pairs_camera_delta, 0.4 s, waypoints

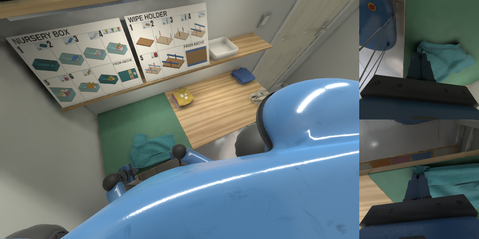R -22 233 818, -9 31 95, -91 36 -21, 4. L -282 321 765, 12 16 98, -39 -90 19, 5. Base. Camera 856, 0 -49 -87

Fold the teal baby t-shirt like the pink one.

R: position x=+0 y=+0 z=+0 rotation rx=+0.0 ry=+0.1 rz=-0.1 grip=+14 | L: position x=+0 y=+0 z=+0 rotation rx=-0.2 ry=+0.0 rz=+0.0 grip=+13 | base forward=+0 left=+0 turn_left=+0.0
